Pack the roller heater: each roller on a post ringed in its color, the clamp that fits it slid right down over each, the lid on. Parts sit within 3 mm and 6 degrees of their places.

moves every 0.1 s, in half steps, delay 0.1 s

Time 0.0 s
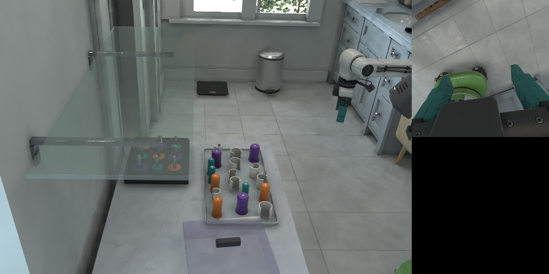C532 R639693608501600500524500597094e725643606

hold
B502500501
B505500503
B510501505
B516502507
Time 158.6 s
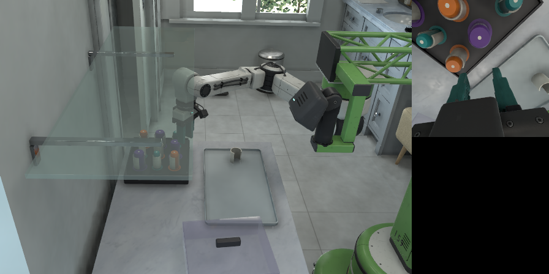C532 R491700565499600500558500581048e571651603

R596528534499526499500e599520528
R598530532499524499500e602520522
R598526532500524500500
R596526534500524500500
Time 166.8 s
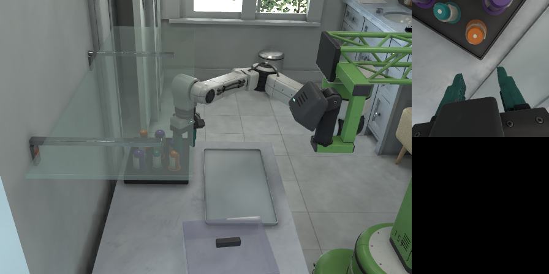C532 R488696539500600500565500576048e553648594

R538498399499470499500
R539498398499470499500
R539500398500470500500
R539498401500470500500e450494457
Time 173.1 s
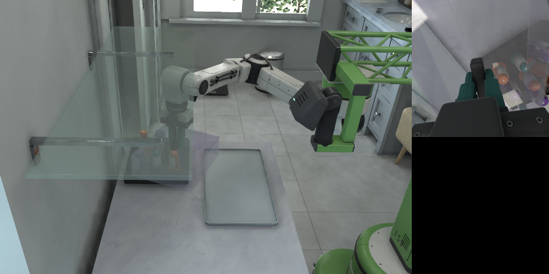C532 R478684537500600499405500530017e546638588

R449498600501464501500e503504503
R451498596501466501500e500506500
R452498591501472501500e490506493
R457498583501480501500e491498492
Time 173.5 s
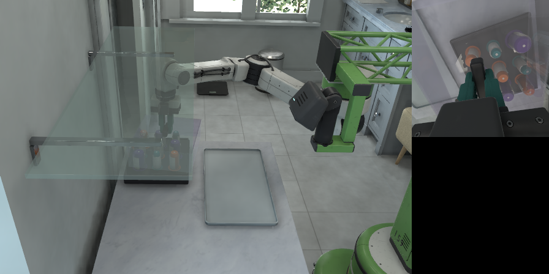C532 R467684558500600500400500505017e546639588

R463498567501488501500
R474498546500494500500
R483498528
R491498516
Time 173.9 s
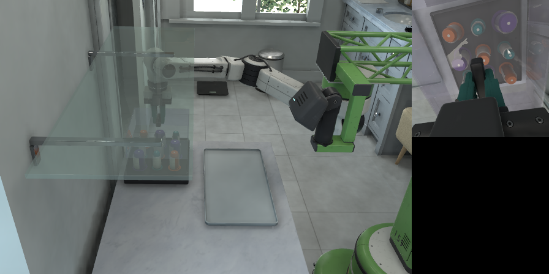C532 R461684571501600499400501497017e544639586

R497496506501500501500
R500498500
hold
hold
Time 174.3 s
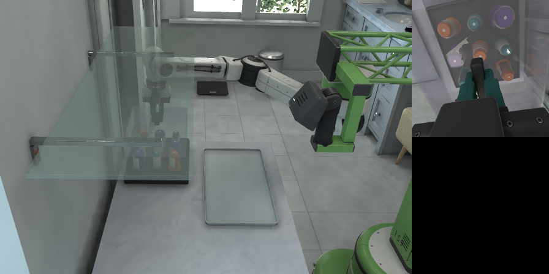C532 R460684572500600500400500497017e544639586

R500512497501500499500
R498526496503500497500
R500542497504500496500
R500546500505500494500
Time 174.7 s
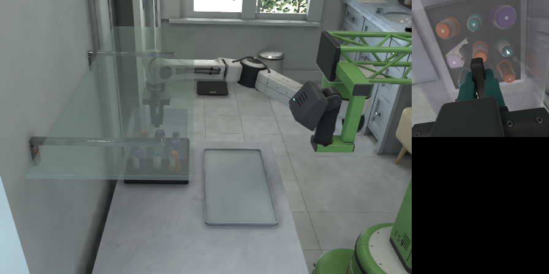C532 R460688572502600501400502497017e543642586

R500544500504500496500e496516496
R501536499503500497500e497514497
R501528501e500512500
R500526497e500514500
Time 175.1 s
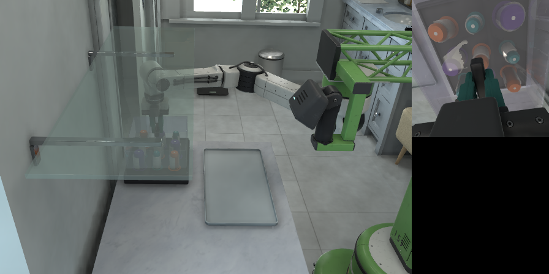C532 R460697572505600504400505497017e542646585

R494510495
R491508489
R495504493497500503500
R501506499495500506500
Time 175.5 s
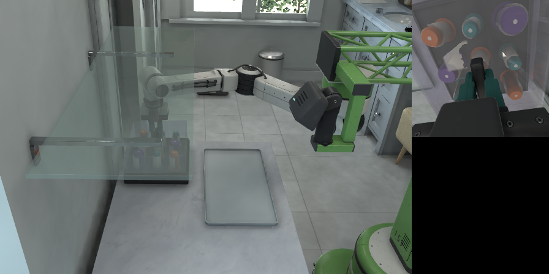C532 R459700571505600505400505497017e541647584

R503510503493500507500
R503510503493500507500
R503508503
R503506503
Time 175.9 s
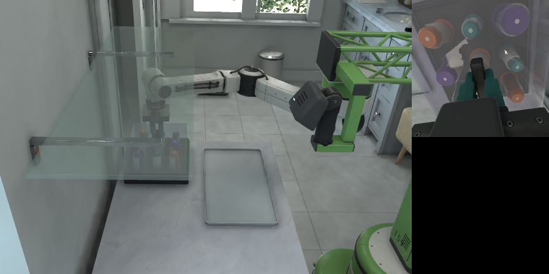C532 R459703571500600501400501497017e544650587

hold
hold
R501502501497500500521
hold
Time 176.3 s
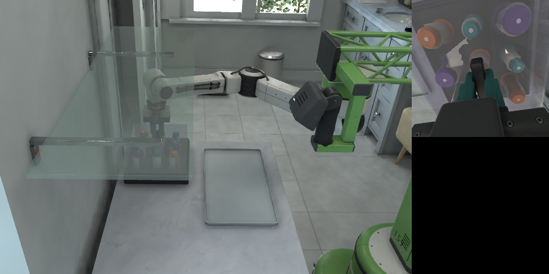C532 R460703571500600501400500497017e544650587

hold
hold
hold
hold
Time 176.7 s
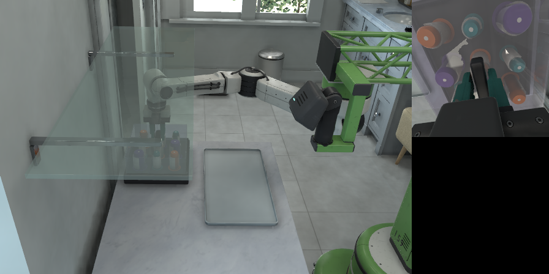C532 R460704572501600500400501497034e544650587

R500496497
R501478499
R503458497
R515438495
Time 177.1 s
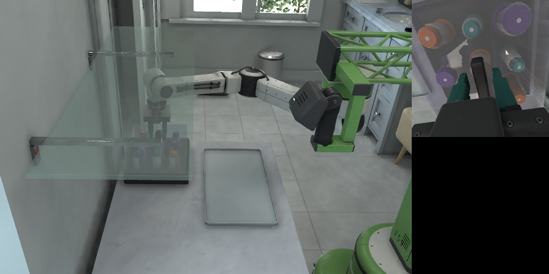C532 R460701572500600500400500497038e545648587

R533432487500500500540e522460517
R557448479500500500540e542466531
R575476471500500500540
R575490471500500500540
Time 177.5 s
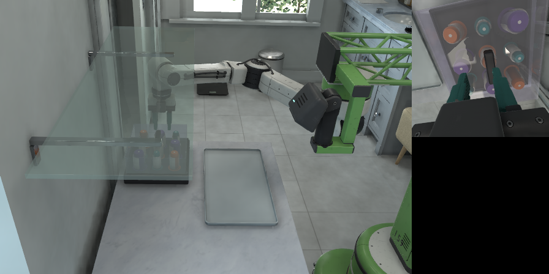C532 R469689568500600500400500497038e553642593

R563496476499500499540
R542498484499500499540
R525500490499500499540
R511500494499500499533
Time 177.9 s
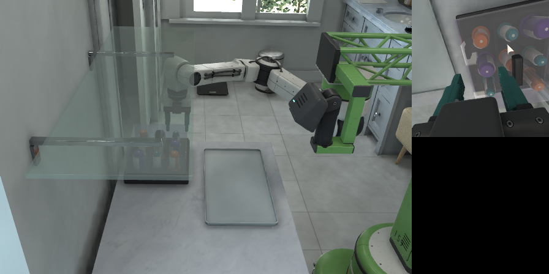C532 R480688564499600500400499497065e559643597

hold
hold
hold
hold
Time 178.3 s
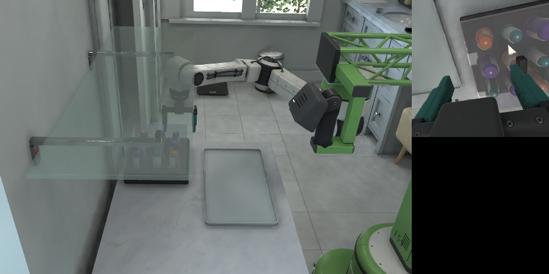C532 R481688563500600499400500497094e559643597

hold
hold
hold
hold
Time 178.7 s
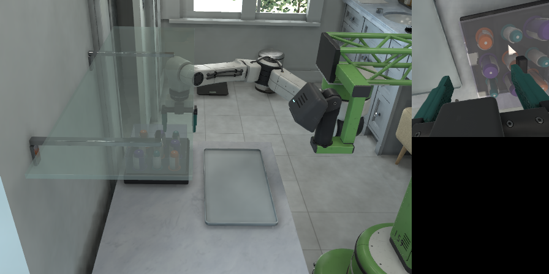C532 R481689563500600499400500497094e559643597

hold
hold
hold
hold
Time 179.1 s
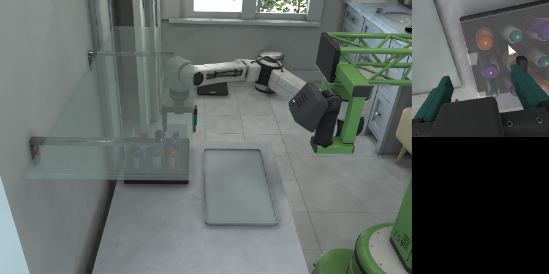C532 R481689563500600499400500497094e559643597

done
